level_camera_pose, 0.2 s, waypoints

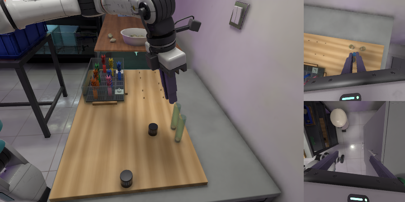R -98 253 -207, 0 100 0, -8 0 -100, 128. L 77 305 442, 25 96 11, 43 -1 -90, 13. Base. Camera 486, 4 59 80, 100 -6 0
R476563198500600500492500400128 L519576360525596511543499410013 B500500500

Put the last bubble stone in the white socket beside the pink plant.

L511577371523597512545500411000
